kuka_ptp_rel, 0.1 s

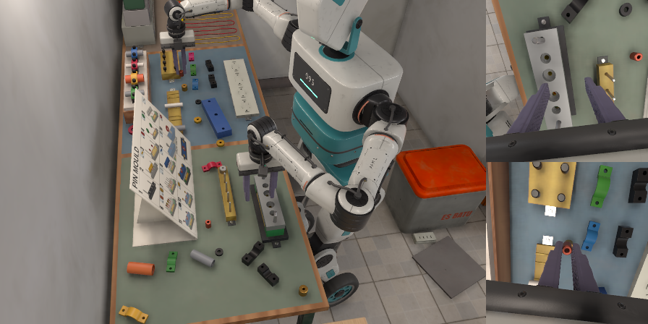R joints 109 89 -108 89 -90 90 -75, 374 -577 86, 1 -1 -100, -96 27 -1, 17. L joints 88 42 -84 120 91 -95 -27, 375 144 101, 0 0 -100, 96 -26 0, 63. Torso joints 366. Base. Camera 761 867 1110, -29 -62 -73, -91 42 0

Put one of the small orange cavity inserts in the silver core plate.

R: PTP_REL {A1 0.52, A2 0.02, A3 0.51, A4 4.46, A5 0.32, A6 1.01, A7 4.45}
R: GRIP(0.3)
L: PTP_REL {A1 0.52, A2 -2.25, A3 -0.25, A4 -5.42, A5 -0.04, A6 -0.03, A7 -3.15}
SET_torso({t1 -2.6})
